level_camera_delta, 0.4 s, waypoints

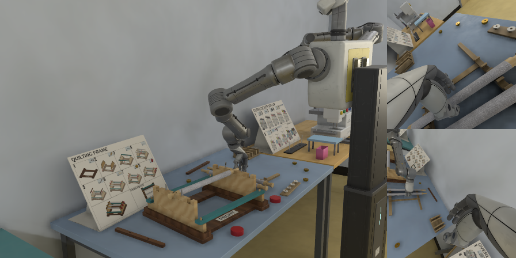R 584 206 2310, 0 100 0, -100 1 9, 31, tips 15 27 134, 25 74 136, 6 74 136, -11 74 131. L 230 690 1956, -18 97 -19, -67 -26 -70, 36, tips 14 -25 134, 25 -77 135, 7 -77 135, -11 -77 131. Base. Camera 739, -1 22 98, 100 3 0

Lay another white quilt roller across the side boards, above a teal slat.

R500500500500500500501t500499500i500500500m500499500 L500519500501500500501t500501500i500501500m500501500 B500500500
